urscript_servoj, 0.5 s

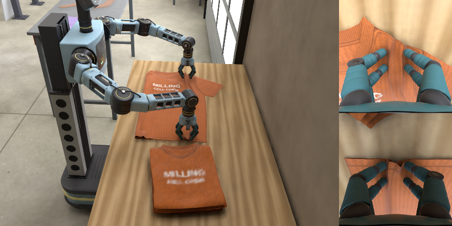R joints 71 42 -78 67 -102 83 24, 572 -300 16, 0 0 -100, -100 0 0, 32, tips 19 -24 131, 19 24 131, -19 24 131, -19 -26 131. L joints 76 41 -87 64 -97 80 24, 578 295 16, 0 0 -100, 100 -1 0, 31, tips 18 23 131, 19 -24 131, -19 -24 131, -19 27 131. Torso joints 654. Base. Camera 501 -1464 1018, -1 80 -60, 100 3 3
servoj([1.2469, 0.7307, -1.3682, 1.1653, -1.7879, 1.4551, 0.4266]) # right
rq_move(181) # right
set_thumb([0.019, -0.024, 0.131]) # right
set_index([0.019, 0.024, 0.131]) # right
set_middle([-0.019, 0.024, 0.131]) # right
set_ring([-0.019, -0.026, 0.131]) # right
servoj([1.3330, 0.7072, -1.5115, 1.1247, -1.6943, 1.4010, 0.4159]) # left
rq_move(184) # left
set_thumb([0.018, 0.023, 0.131]) # left
set_index([0.019, -0.024, 0.131]) # left
set_middle([-0.019, -0.024, 0.131]) # left
set_ring([-0.019, 0.027, 0.131]) # left
set_torso([0.654])
set_base([0.000, 0.000, 0.0000])

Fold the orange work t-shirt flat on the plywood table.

servoj([1.2349, 0.7616, -1.3694, 1.2217, -1.7873, 1.4552, 0.4532]) # right
rq_move(215) # right
set_thumb([0.019, -0.015, 0.131]) # right
set_index([0.019, 0.018, 0.131]) # right
set_middle([-0.019, 0.016, 0.131]) # right
set_ring([-0.019, -0.018, 0.131]) # right
servoj([1.3237, 0.7403, -1.5147, 1.1829, -1.6981, 1.3963, 0.4415]) # left
rq_move(220) # left
set_thumb([0.018, 0.014, 0.131]) # left
set_index([0.019, -0.017, 0.131]) # left
set_middle([-0.019, -0.016, 0.130]) # left
set_ring([-0.019, 0.018, 0.131]) # left
set_base([0.000, 0.000, -0.0006])
